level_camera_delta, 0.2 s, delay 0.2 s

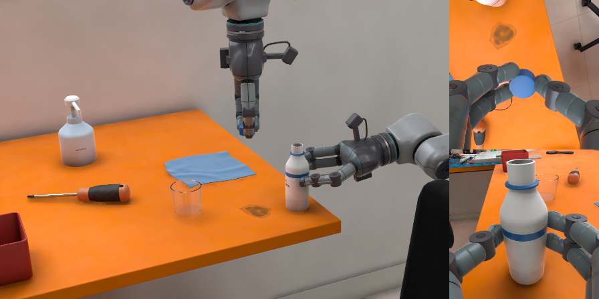R 120 515 1151, -95 16 -28, -29 0 96, 34, tips 0 -25 145, 12 26 146, -12 26 146. L 24 395 1094, 0 100 -1, 1 -1 -100, 14, tips 0 17 144, 12 -13 145, -12 -16 146. Camera 578, -1 37 93, 100 4 0

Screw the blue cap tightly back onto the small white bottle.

R500505501500500499485t500527489i500480494m500479493 L572496544501517499486t500476488i500517492m500522490
